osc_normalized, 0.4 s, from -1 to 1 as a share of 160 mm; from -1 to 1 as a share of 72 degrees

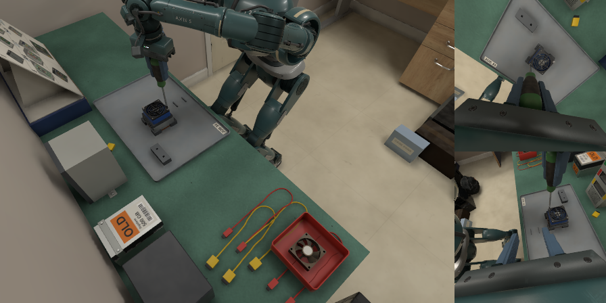R 415 -80 231, 0 71 -71, 100 0 1, 48. L 497 70 224, 1 0 -100, 43 -90 1, 29. Base. Camera 774 722 778, -37 -44 -82, -76 65 -1

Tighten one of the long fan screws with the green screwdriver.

[0.000, 0.000, 0.000, 0.000, 0.000, 0.000, 0.12, 0.002, 0.007, -0.001, 0.000, -0.007, -0.708, 1.00, 0.000, 0.000, 0.000]
